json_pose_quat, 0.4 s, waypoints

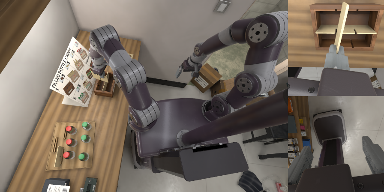R 326 -126 334, 0 0 -100, 0 -100 0, 94. L 439 395 195, -1 0 -100, 91 -42 -1, 2. Base. Camera -103 275 1019, 40 -16 -90, -13 -98 12
{"right": {"position": [0.326, -0.126, 0.334], "rotation": [0.001, 1.000, 0.000, -0.001], "gripper": 0.094}, "left": {"position": [0.439, 0.395, 0.195], "rotation": [0.004, -0.842, -0.540, 0.002], "gripper": 0.002}, "base": [0.000, 0.000, 0.000]}

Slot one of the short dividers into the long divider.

{"right": {"position": [0.326, -0.127, 0.333]}, "left": {"position": [0.485, 0.361, 0.175], "rotation": [0.003, -0.792, -0.610, -0.001], "gripper": 0.000}}
